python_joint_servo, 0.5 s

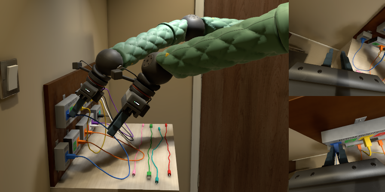R joints 97 -6 -111 54 -107 60 -109, 1035 242 1034, 59 -1 -80, -2 -100 0, 14. L joints 110 60 -123 104 61 -52 65, 880 429 1035, 60 8 -80, 13 -99 0, 25. Torso joints 716. Base. Camera 759 1258 1300, 4 -98 -20, -100 -4 0
right.servo_j([1.688, -0.110, -1.943, 0.935, -1.865, 1.046, -1.896])
right.gripper.move(0.014)
left.servo_j([1.926, 1.039, -2.143, 1.820, 1.066, -0.908, 1.140])
left.gripper.move(0.025)
torso.move(0.716)
base.move(0.000, 0.000, 0.000)

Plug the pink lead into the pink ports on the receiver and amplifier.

right.servo_j([1.699, -0.100, -1.950, 0.969, -1.884, 1.046, -1.864])
right.gripper.move(0.025)
left.servo_j([1.930, 1.043, -2.142, 1.829, 1.061, -0.912, 1.144])
